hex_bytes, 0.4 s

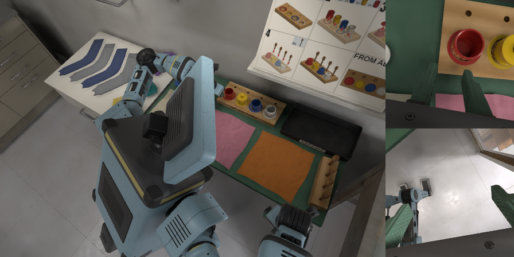R 165 878 98, 0 100 0, 59 0 -81, 110. L -5 921 741, 28 90 33, 76 0 -66, 34. Base. Camera 1813, -13 85 50, 99 15 0

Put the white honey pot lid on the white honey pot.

8008008008008008000007893EA8D68897FE6FAAFF800800800
